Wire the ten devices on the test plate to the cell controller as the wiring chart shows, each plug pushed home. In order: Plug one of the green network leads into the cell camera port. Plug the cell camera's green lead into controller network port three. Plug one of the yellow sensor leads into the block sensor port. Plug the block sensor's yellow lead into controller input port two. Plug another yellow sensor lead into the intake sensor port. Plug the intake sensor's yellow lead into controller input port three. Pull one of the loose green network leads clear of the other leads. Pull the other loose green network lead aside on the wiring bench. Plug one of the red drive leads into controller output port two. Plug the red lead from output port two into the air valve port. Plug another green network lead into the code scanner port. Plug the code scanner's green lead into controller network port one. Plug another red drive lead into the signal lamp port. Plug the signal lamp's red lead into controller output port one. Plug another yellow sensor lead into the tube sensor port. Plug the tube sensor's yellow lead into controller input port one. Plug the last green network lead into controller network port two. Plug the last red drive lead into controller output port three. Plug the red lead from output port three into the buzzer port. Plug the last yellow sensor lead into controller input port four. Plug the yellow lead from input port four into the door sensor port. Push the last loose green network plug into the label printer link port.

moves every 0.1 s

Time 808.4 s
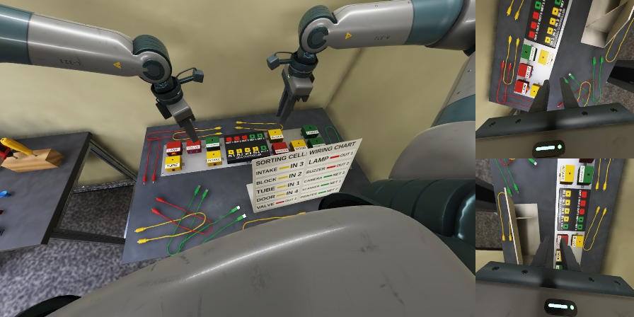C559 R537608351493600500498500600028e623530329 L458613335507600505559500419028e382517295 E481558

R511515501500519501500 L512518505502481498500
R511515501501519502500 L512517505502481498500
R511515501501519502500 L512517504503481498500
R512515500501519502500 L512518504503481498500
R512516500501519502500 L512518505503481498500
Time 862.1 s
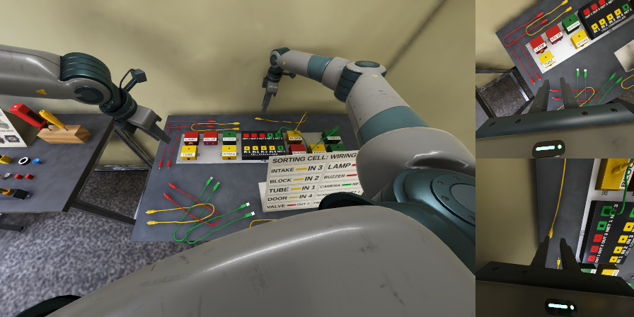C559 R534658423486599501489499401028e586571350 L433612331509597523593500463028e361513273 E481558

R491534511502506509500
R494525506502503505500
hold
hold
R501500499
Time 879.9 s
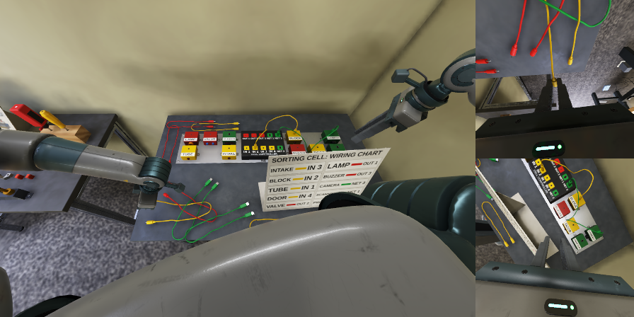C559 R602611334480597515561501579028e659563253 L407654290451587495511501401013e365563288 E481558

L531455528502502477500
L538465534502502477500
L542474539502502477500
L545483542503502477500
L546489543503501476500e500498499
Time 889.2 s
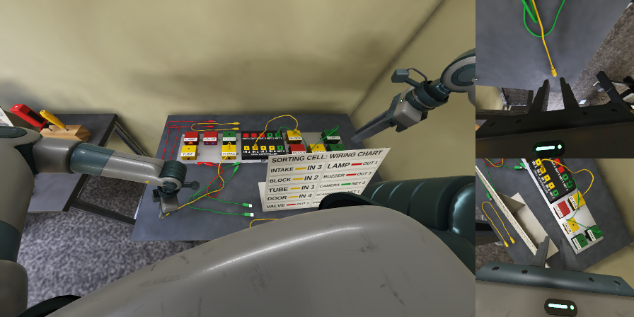C559 R602611334480597515561501579028e659563254 L420668283455587480540500409028e373575293 E481558

L495515498492495516500
L496516497492495517500
L496516498493496516500
L498516498493496515500
L498517498495498510500
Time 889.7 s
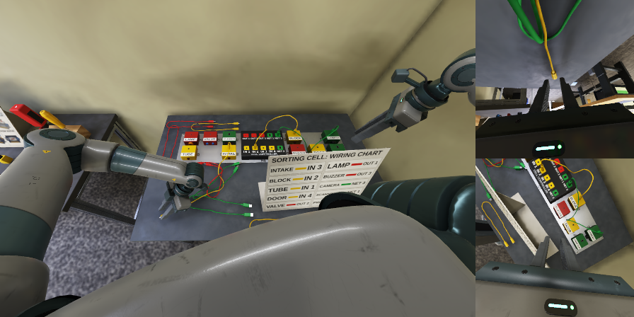C559 R602611334480597515561501579028e659563253 L418675282438571467547499412028e387584299 E481558

L499517498
L499512499
L499506499501500500500
L499502499501500500500
L500500499
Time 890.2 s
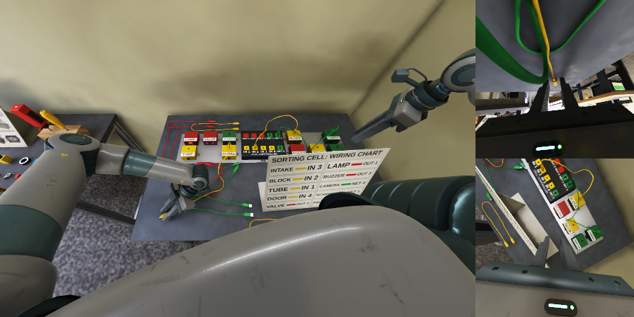C559 R602611334480597515561501579028e659563253 L418680282435567464548500412028e391589299 E481558

hold
L500499499500500500472
hold
hold
hold
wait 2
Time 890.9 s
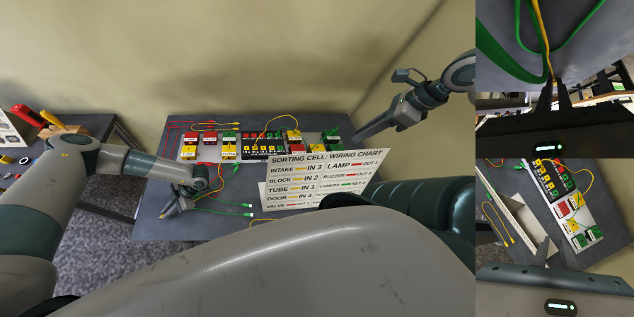C559 R602611334480597515561501579028e659563253 L418680282435567464548500412013e391589299 E481558

L500486500
L502471501501500499500
L504453503503501496500e488464507
L507443504504503492500e487444511
L512438509506504488500e487435510
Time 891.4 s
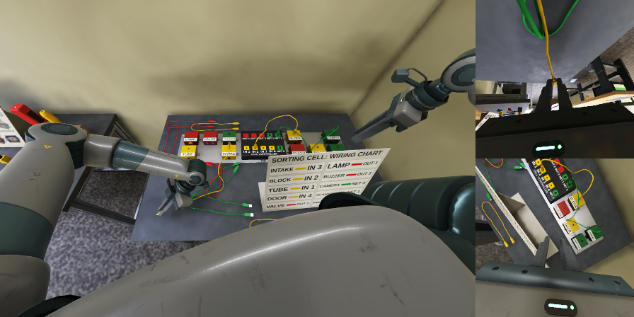C559 R602611334480597515561501579028e659563253 L419667283437571468546500411013e388578301 E481558

L520439513506505485500e485439505
L530446520507505483500e488449502
L538453526508506481500e494458501
L547464533508506480500
L553474538508507480500
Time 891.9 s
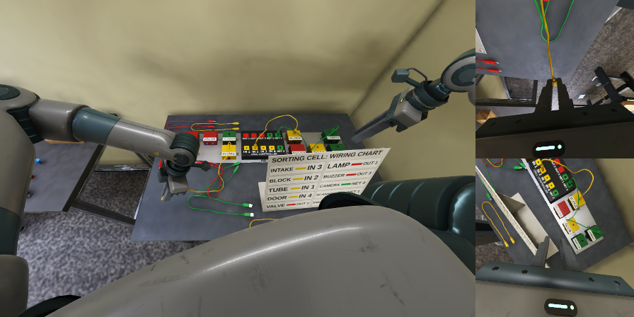C559 R602611334480597515561501579028e659563253 L433645293455587481538500408013e383556303 E481558

L557485541508507479500
L558492542508507479500
L559497543508507478500
L559499543507507478500e507508504
L560500543507507477500e509511504
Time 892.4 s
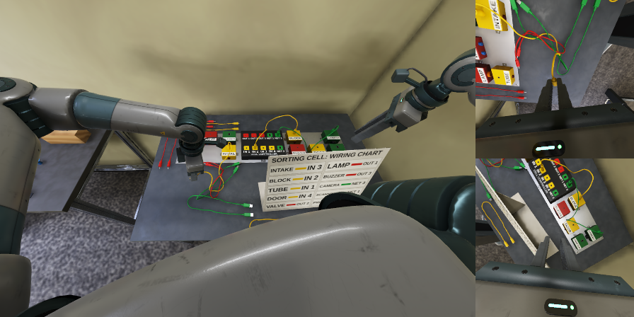C559 R602611334480597515561501579028e659563253 L457641311482598494529499404013e387556305 E481558

L560500543507507477500
L560500543506506477500
L559500543506506477500
L559500543506506477500
L560500543505507477500
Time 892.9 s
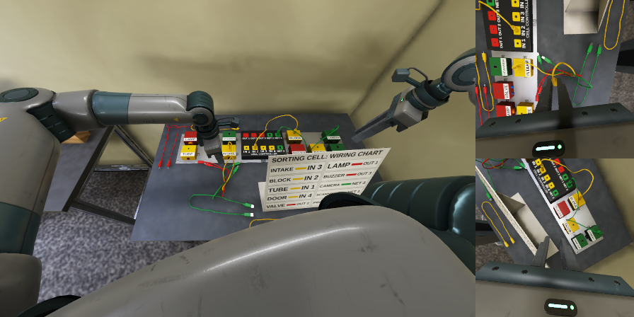C559 R602611334480597515561501579028e659563253 L483641329514599502519499402013e392563307 E481558

L560500543505507477500
L560500543504507477500
L559502543504506477500
L558503543503506477500
L557508542503506477500
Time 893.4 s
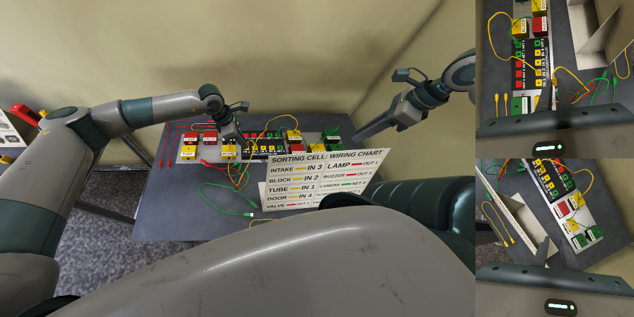C559 R602611334480597515561501579028e659563253 L509641348546589503508499400013e401577308 E481558

L555514540503505478500
L549526536502504482500
L541536530502503487500
L528539520501501492500
L516536510501500496500
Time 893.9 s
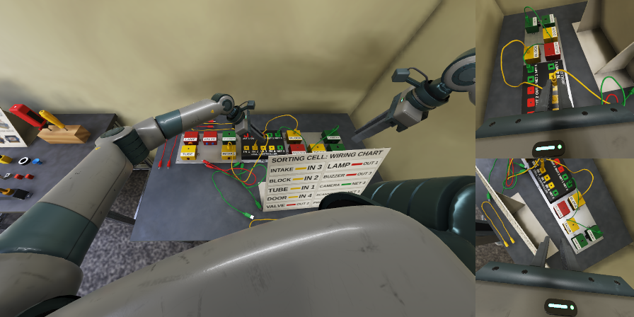C559 R602611334480597515561501579028e659563253 L529651363566575500501499400013e419593308 E481558

L506524503
hold
hold
hold
hold
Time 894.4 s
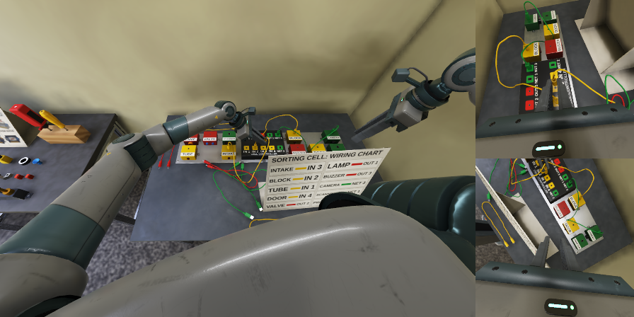C559 R602611334480597515561501579028e659563253 L530658364567574501501500400013e422597306 E481558

hold
hold
hold
hold
hold
hold
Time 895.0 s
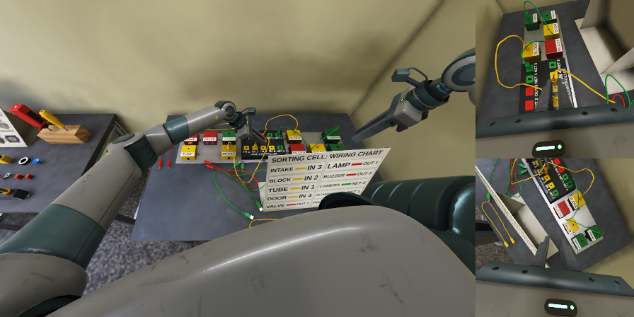C559 R602611334480597515561501579028e659563253 L530658364567574501501500400013e422597306 E481558

hold
L499503500
L499509501500500499500
L499515502
L499518501
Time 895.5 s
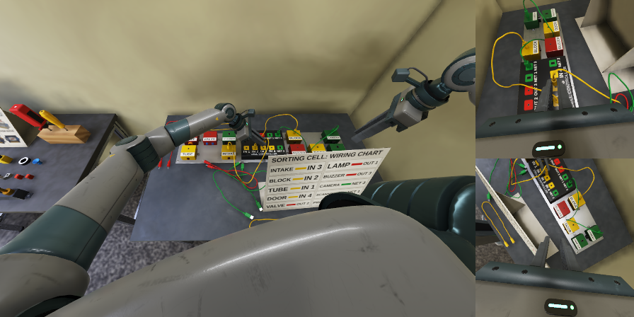C559 R602611334480597515561501579028e659563253 L530661365567574500501500400013e423599306 E481558

L499518500
L499517498
L499515498
L498513498
L498512499
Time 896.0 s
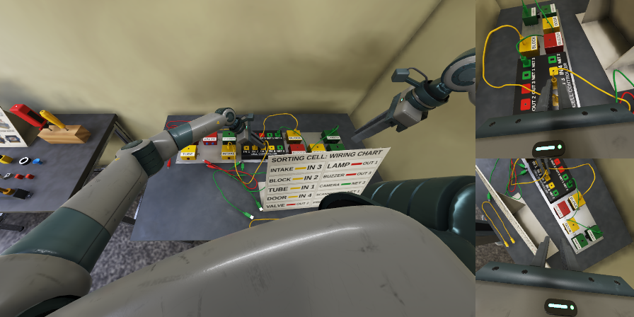C559 R602611334480597515561500579028e659563254 L530666365568573500501500400013e426602305 E481558

L499511499
L499511499
L499512499
hold
L498509499
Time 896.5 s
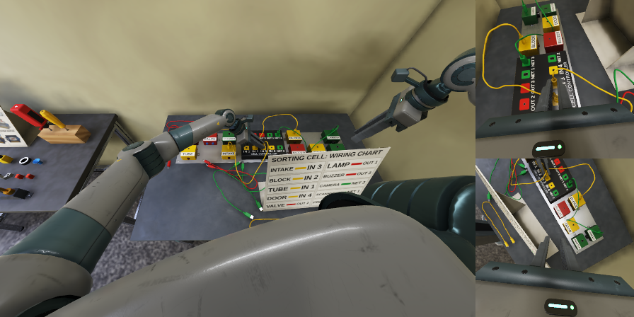C559 R602611335480597515561500579028e659563254 L530668365568573500501500400013e426603305 E481558

hold
hold
L499504499
L499500499500500502515
L499499499
L499498499
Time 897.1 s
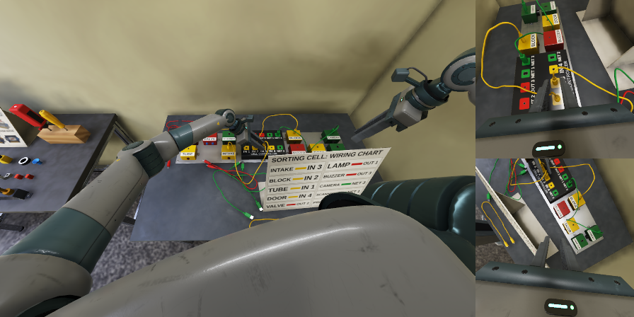C559 R602611334480597515561501579028e659563253 L530668365568574500501499400028e426602304 E481558

hold
L498495498
L492484498
L485470498
L475455496501500502500
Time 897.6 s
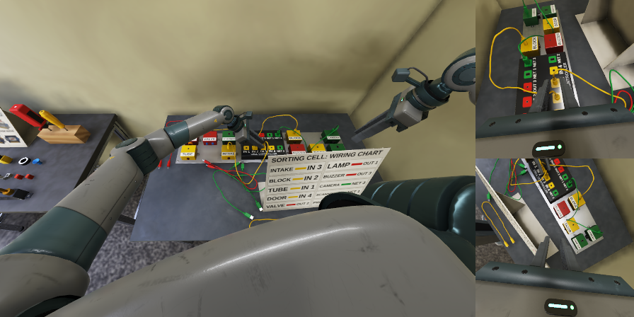C559 R601611334480597515561501579028e659563253 L527662365567574501501500400028e423600305 E481558

L467449492500501504500
L458452483500502508500
L451460475500502511500
L446472467500503514500
L443482462499503515500
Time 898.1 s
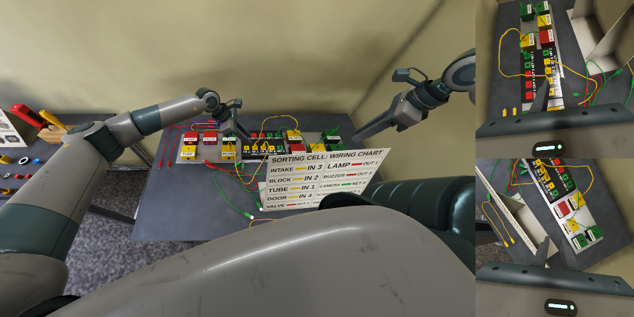C559 R602611334480597515561501579028e659563253 L509645356556583500499501400028e404586306 E481558

L442493458499503515500
L442500456499503515500
L442506454500503515500
L443508454500503515500
L443512454500503515500
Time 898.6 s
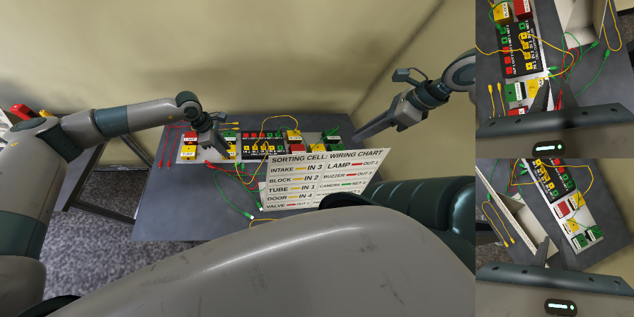C559 R602611334480597515561501579028e659563253 L485645338537593499495501400028e386576301 E481558

L445515455500503515500
L452519461499503511500
L462520469499502508500e479501484
L476516480e486501489
hold
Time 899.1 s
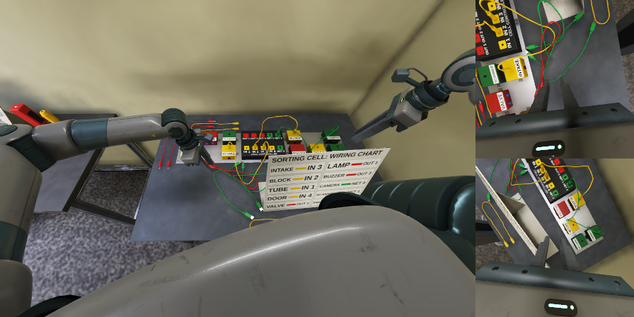C559 R602611334480597515561501579028e659563253 L468653325525597498493500400028e374575293 E481558

hold
hold
hold
hold
hold
L499504499501506501497
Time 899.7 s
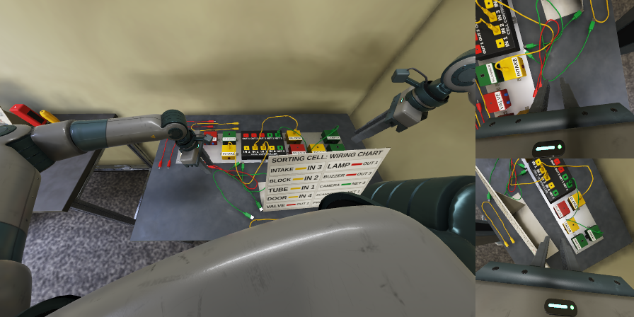C559 R602611334480597515561501579028e659563253 L468653325524597498492500400028e374574293 E481558

L500508499501512503497
L500511499501518504500
L500511498501521505500
L500511498502522505500
L500510498502522505500
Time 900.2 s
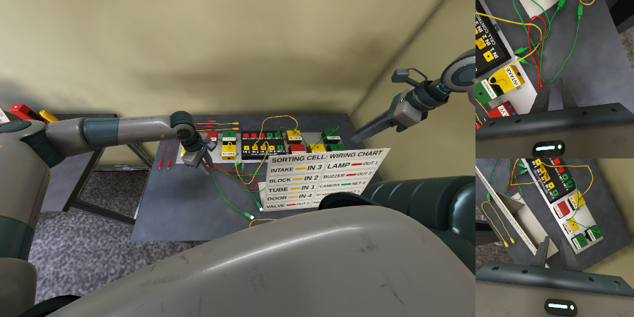C559 R602611334480597515561501579028e659563253 L468658325517598494465500406025e378574296 E481558

L500510498503523505500
L500510498503523505500
L499511499503523505500
L500511499503523505500
L500511499504523505500
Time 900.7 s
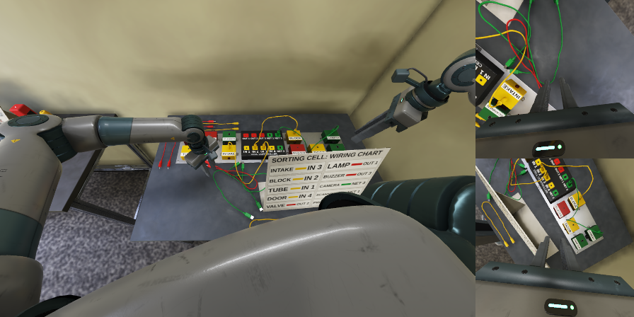C559 R602611334480597515561501579028e659563253 L468663324508599494436500423025e385574301 E481558

L500510498504522504500
L499510498504522504500
L499511498505522503500
L500513498504520503500
L500517499504517502500
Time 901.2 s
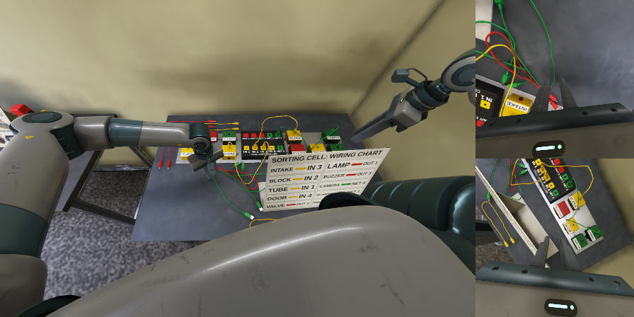C559 R602611334480597515561501579028e659563253 L468668324501600498415500448025e389574303 E481558

L500523499
L500529499e509515500
L500531498
L500529499
L499520499
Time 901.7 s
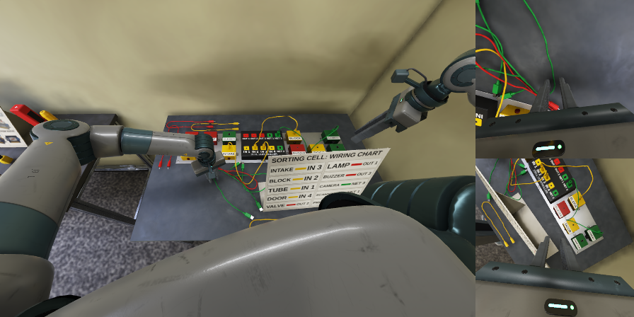C559 R602611334480597515561501579028e659563253 L468681324500600499412500453025e392580303 E481558

hold
hold
hold
L500499498500500500475
hold
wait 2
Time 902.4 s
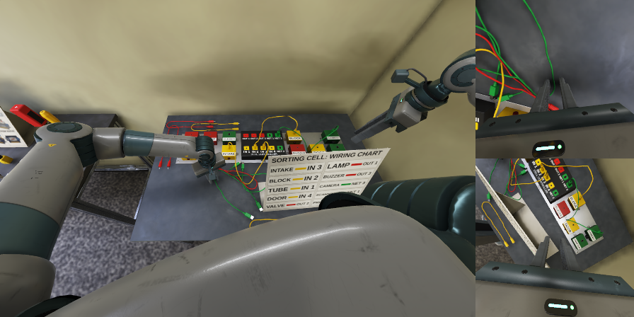C559 R602611334480597515561501579028e659563253 L468682324500600500412500453013e392582303 E481558

hold
hold
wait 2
L498486499
L497472498501501500500
L495459497501502500500
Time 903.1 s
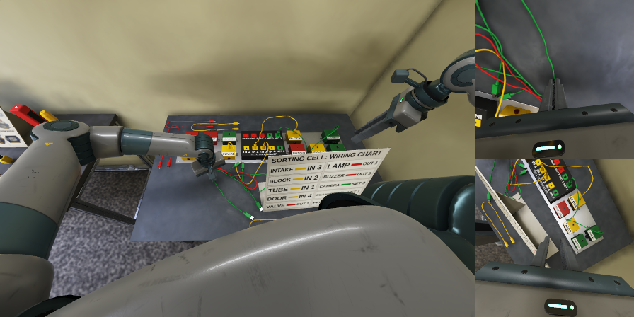C559 R602611334480597515561501579028e659563253 L468679324501600500412501453003e391580303 E481558

L494454494500503500500
L490453492499503500500
L486454491499503500500
L480458488499503500500
L475461485500504500500
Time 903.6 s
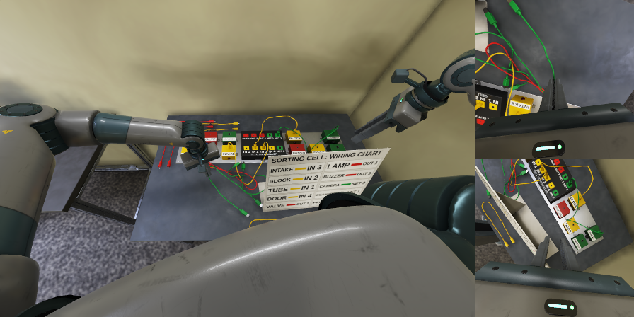C559 R602611334480597515561501579028e659563253 L463659321501600500410501457003e384567302 E481558

L470466483500504501500
L466470481500504501500
L463475480499503500500
L460479479499503500500e465480473
L459483479499503500500e464482470
